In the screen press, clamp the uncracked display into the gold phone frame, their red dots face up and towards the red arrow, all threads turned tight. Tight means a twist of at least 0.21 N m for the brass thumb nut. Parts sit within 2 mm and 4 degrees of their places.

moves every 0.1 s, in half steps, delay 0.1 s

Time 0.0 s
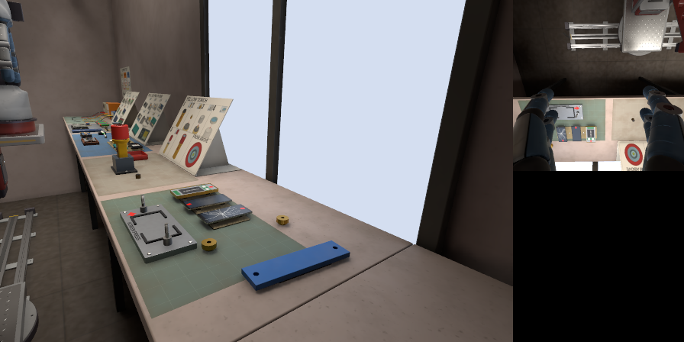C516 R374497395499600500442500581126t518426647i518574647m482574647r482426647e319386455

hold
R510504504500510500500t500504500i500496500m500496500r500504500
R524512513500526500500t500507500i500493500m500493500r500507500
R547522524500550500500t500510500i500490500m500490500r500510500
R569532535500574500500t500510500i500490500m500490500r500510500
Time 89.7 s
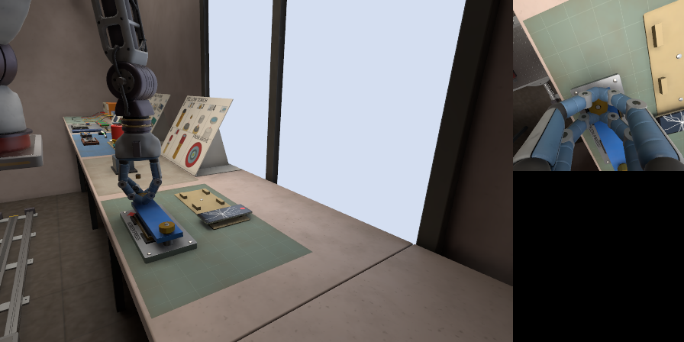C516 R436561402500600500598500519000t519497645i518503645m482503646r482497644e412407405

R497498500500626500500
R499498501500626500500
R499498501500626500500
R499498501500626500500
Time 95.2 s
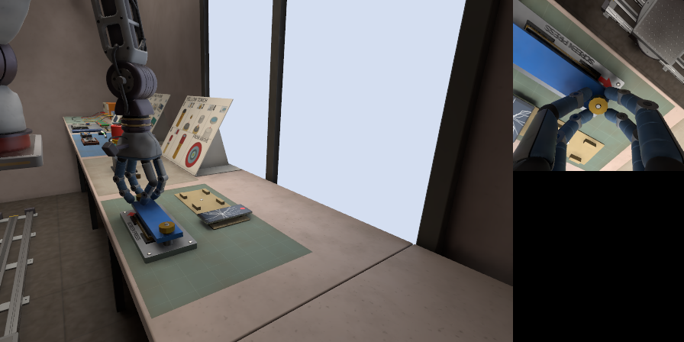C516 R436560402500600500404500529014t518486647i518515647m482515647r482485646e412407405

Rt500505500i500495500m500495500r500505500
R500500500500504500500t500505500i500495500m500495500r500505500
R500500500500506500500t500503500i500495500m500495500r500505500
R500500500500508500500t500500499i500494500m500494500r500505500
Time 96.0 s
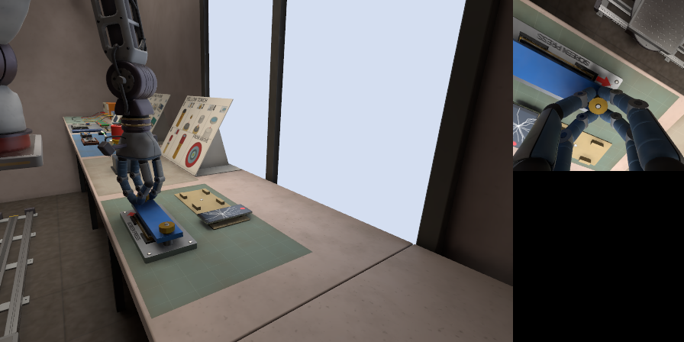C516 R436560402500600500418500557000t519492646i518506647m482507646r482494646e412407405

R500500500500626500500t500512495i500484491m500483492r500516492
R499498499500626500500t499513494i500482490m500484491r500515492
R499498499500626500500t499514493i500479489m500483490r500517491
R497498500500626500500t499515492i500478488m500481489r500518490
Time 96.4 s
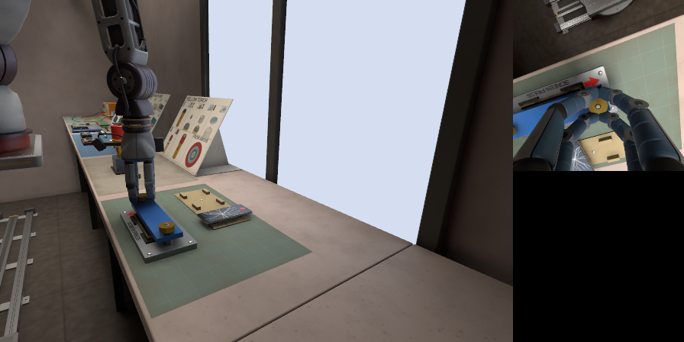C516 R436561402500600500492500600000t519496645i518505646m482503645r482497645e412407405

R497498500500624500500
R497498500500624500500
R497498500500626500500
R499498501500626500500
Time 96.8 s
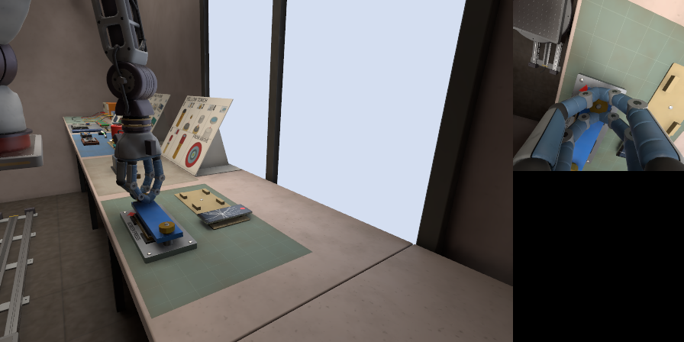C516 R436561402500600500573500569000t519497645i518504645m482503645r482497644e412407405

R499498501500626500500
R499498501500626500500
R499498501500626500500
R499498501500626500500
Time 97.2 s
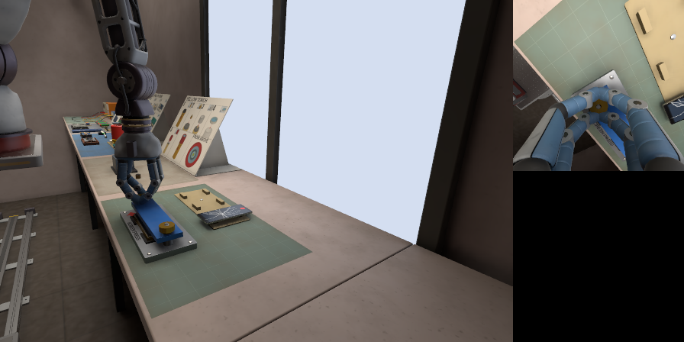C516 R436561402500600500599500486000t519497645i518504645m482503645r482497644e412407405

R499498501500626500500
R500498500500626500500
R500498500500626500500
R499498501500624500500
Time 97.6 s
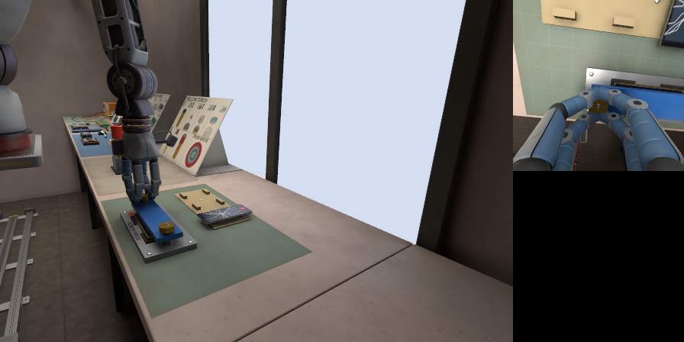C516 R436561402499600500550500414000t519498645i518504645m482503645r482497644e412407405

R499498501500624500500
R500498500500626500500
R500498500500626500500
R500498500499626499500
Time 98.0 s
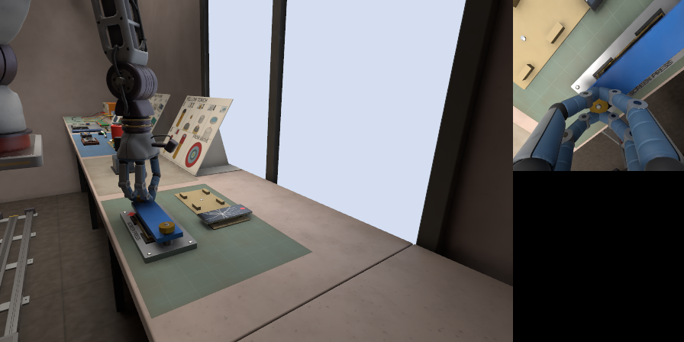C516 R436561402500600500464500407000t519498645i518504645m482503645r482497644e412407405

R500498500499626501500
R500498500500626500500
R500498500500618500500
R500498500500576500500
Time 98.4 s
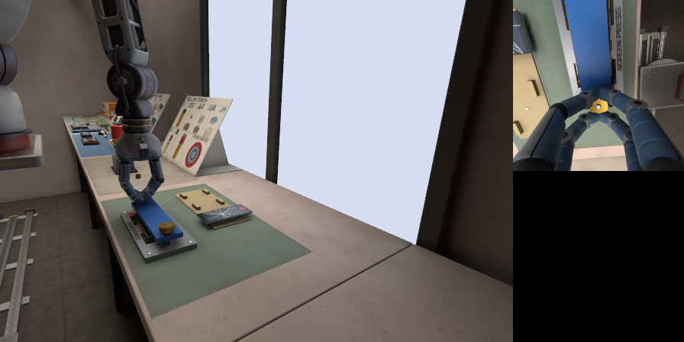C516 R436561402500600500405500469000t519497645i518504645m482503645r482497644e412407405

R500498500500530500500t499510495i500483491m500484491r500515492
Rt499508496i500486493m500487493r500512494
hold
hold
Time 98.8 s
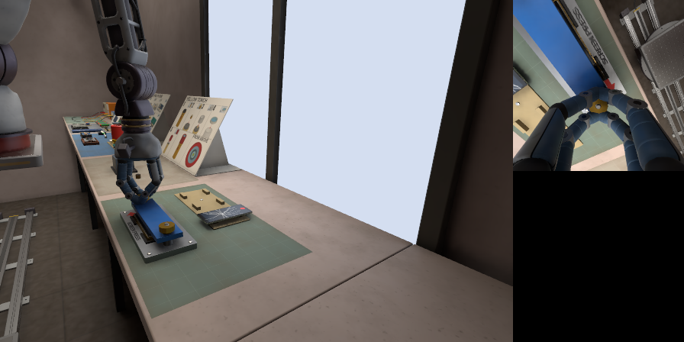C516 R436561402500600500400500492000t520497645i518504645m482503645r482497645e412407405

hold
R500496500
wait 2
R500496500500498500500i500487493m500488494r500512494
R500496500500496500500t499503498i500493495m500494496r500506496
R500496500500490500500t499493500i500504499m500505500r500495500
R500496500500478500500t499487502i500512502m500513502r500488502
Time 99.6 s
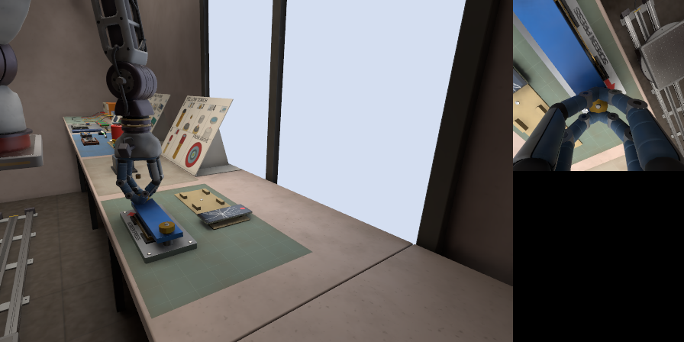C516 R436561402500600500401500490000t520497645i518504645m482503645r482497645e412407405

R500496500500438500500t499486502i500513502m500515502r500487502
R500496500500400500500t499488502i500512502m500514502r500487502
R500500500500380500500t500495501r500493501
R500500500500376500500t499500500i500501500m500501500r500499500
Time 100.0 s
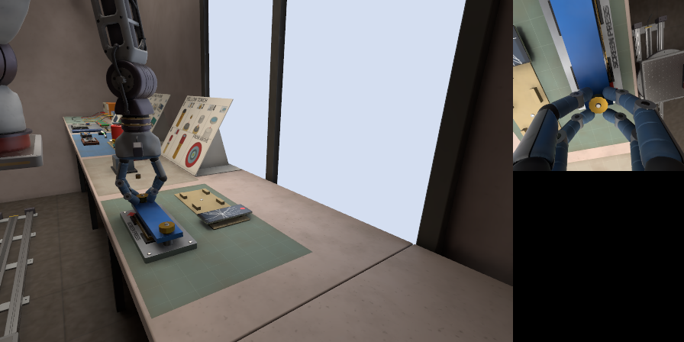C516 R436560402500600500418500442019t518482647i518517647m482517647r482483647e412407405

R500500500500374500500t500502500
R500500500500374500500
R500500500500374500500
R500500500500376500500m500499500
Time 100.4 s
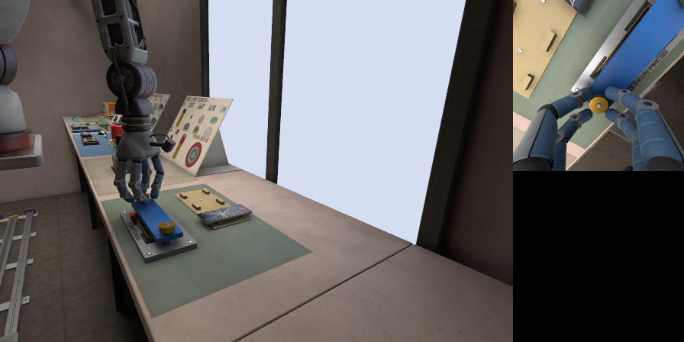C516 R436560402500600500494500400018t518483647i518517647m482517647r482483647e412407405

R499500499500376500500
R499500499500374500500
R500500500500374500500
R500500500500374500500
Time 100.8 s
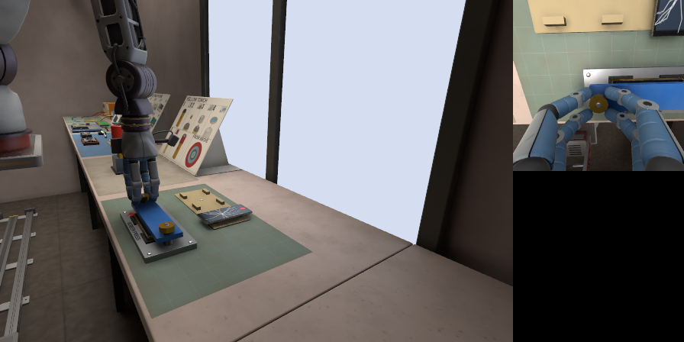C516 R436560402500600500574500433018t518483647i518517647m482517646r482483647e412407405

R500500500500376500500
R500500500499376501500
R500500500499374501500
R500500500501374501500
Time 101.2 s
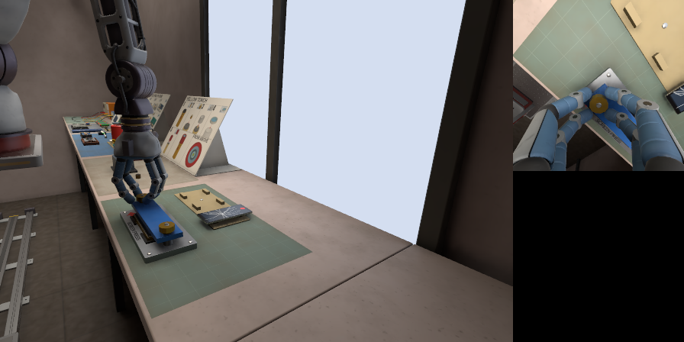C516 R436560402500600499599500516018t518483647i518517647m482517646r482483647e412407405

R500500500501376501500
R500500500500376500500
R500500500500374500500
R500500500500374500500
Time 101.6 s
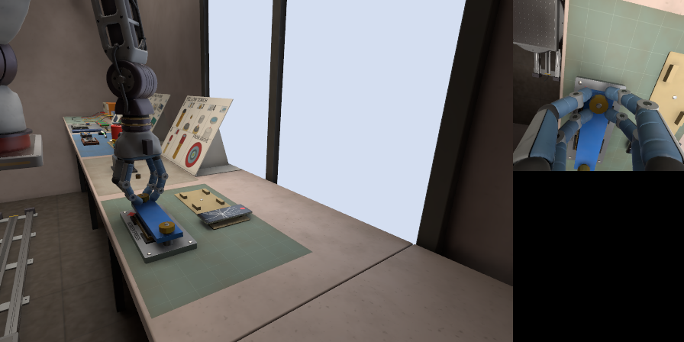C516 R436560402500600500549500587018t518483647i518517647m482517646r482483647e412407405

R500500500500374500500
R500500500500374500500
R500500500500374500500
R500500500500376500500
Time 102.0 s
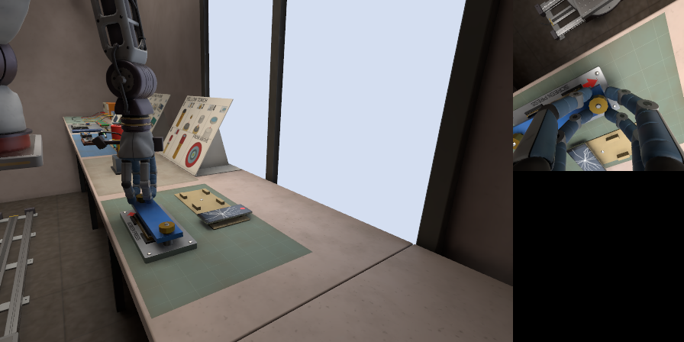C516 R436560402500600500462500593018t518483647i518517647m482517646r482483647e412407405

R500500500500376500500
R500500500500384500500
R500500500500424500500
R500500500500470500500
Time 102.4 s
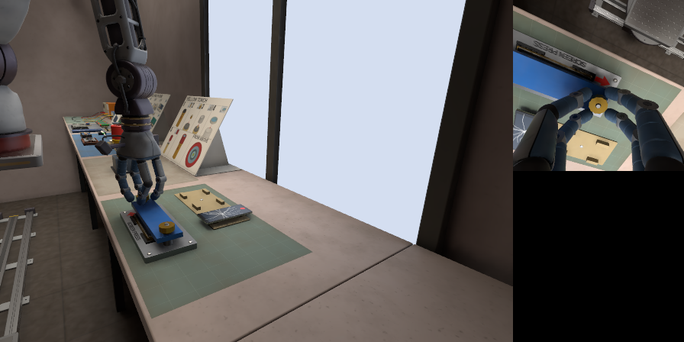C516 R436560402500600500406500534018t518483647i518517647m482517646r482483647e412407405

hold
R500500500500500500500
Rt500502500i500498500m500499500r500502500
Rt500506500i500494500m500495500r500505500
Rr500505500
R500500500500502500500t500506500i500494500m500495500r500505500
